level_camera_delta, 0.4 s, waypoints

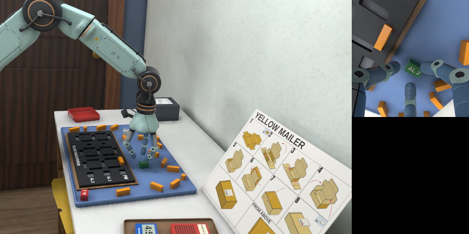R -57 553 1097, -2 100 -1, 93 2 38, 34, tips 0 -25 147, 21 13 147, -21 12 147. Base. Camera 1463, 4 35 94, 99 -10 0

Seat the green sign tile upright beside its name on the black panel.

R509506499501500498501t500500500i500500500m500500500 B500500500
